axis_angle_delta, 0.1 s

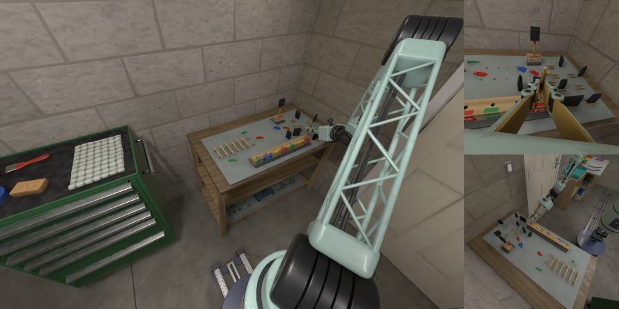R 662 -766 143, 84 -22 -50, -25 -97 0, 9. Base. Camera 52 171 860, 63 -34 -70, -48 -88 0

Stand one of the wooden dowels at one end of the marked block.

position: 0.0 0.0 -0.2; rotation: -0.52 0.77 -0.37 0.1; gripper: 0.0
base: 0.0 0.0 0.0
